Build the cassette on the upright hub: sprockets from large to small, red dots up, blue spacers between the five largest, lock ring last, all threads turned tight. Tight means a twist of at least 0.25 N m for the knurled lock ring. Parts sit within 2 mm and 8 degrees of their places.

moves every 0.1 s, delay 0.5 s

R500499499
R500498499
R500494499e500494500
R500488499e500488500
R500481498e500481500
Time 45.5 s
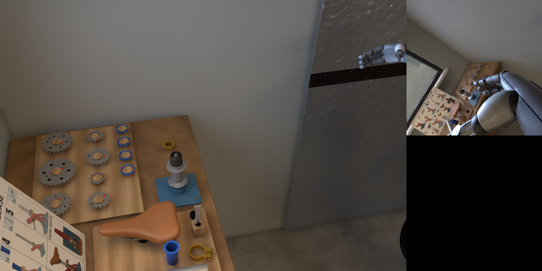C541 R617671516430493428432536563081t513490603i518589604m503590605r489590602e660680459

R501475498e500477500
R500469499e501474501
R500468499e501473501
R500469499e501473501
R500471499e501473501
R500473499e500473500
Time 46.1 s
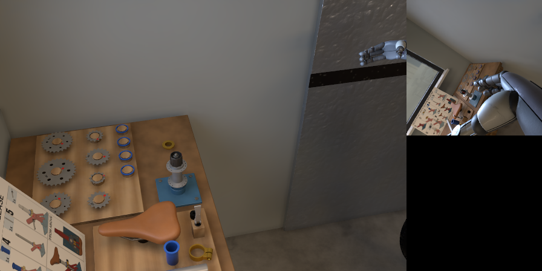C541 R617667516430493428431536563081t513490603i518589604m503590605r489590602e660677459

R500473499e500473500
R500473498e500473500
R500472498e500473500
R500471498e500473500
R501473499e499473501
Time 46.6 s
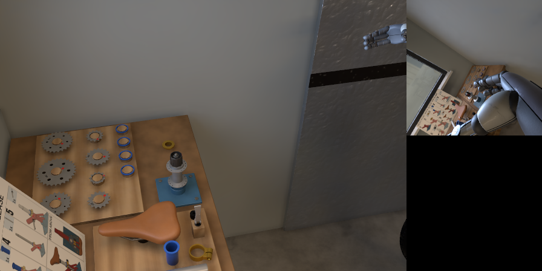C541 R617655516430493428432537563081t513490603i518589604m503590605r489590602e661665459

R501472499e500473501
R500473499e500473501
R500473499e500473500
R500473498e499473500
R500473498e499473500
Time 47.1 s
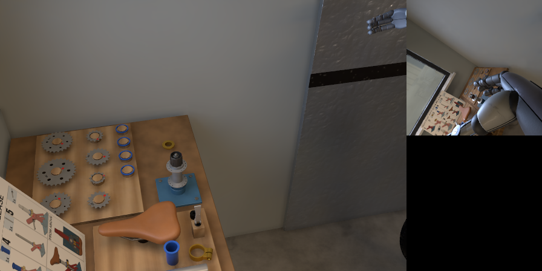C541 R617642516430493428431536563081t513490603i518589604m503590605r489590602e661652459

R500473498e500473500
R500473499e500473501
R500476499e499474500
R500482499e498477500
R500489499e498485500
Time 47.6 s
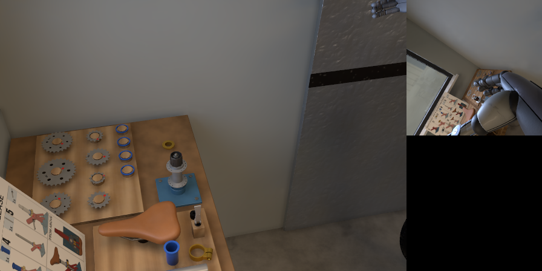C541 R617632516430493428431537563081t513490603i518589604m503590605r489590602e661643459

hold
hold
hold
hold
R499500498499500499500
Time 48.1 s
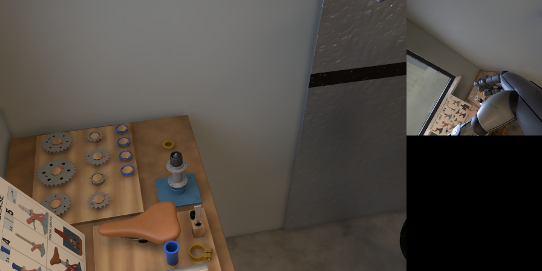C541 R617621516430493429431536563081t513490603i518589604m503590605r489590602e660630459

R496504497498499498500
R492510496496498495500
R487517495493496492500e497501502
R482524494490495488500e497501503
R478531491487494485500e497501503
R475538488485493482500e495502503
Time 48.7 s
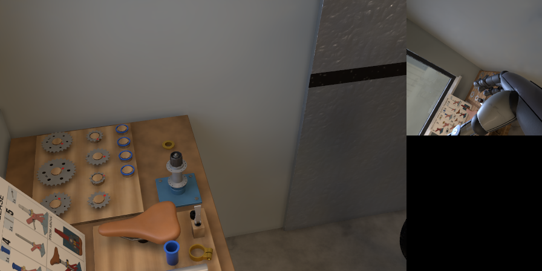C541 R616621516431493428432538563081t513490603i518589604m503590605r489590602e660630459

R473544483484492478500e493503504
R472551479483491474500e492504504
R472557474482490470500e491504504
R474561468482489467500e490504505
R477565462482487464500e490505505
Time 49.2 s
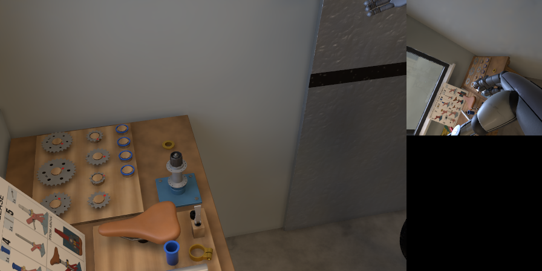C541 R609632514435494424436558550081t513490603i518589604m503590605r489590602e658630460

R482568456484486461500e489505505
R487569451487485458500e488506504
R495569447491484455500e488506504
R503567444495482454500e487507503
R511565443499480453500e487507503
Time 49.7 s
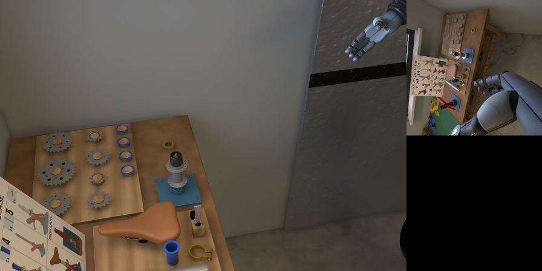C541 R599653504444498417459587526081t513490603i518589604m503590605r489590602e655632461

R518560444503477454500e487508503
R524555447509475456500e487508503
R529549451514472459500e488508502
R531544457519470463500e488507502
R531537463524467469500e489507501
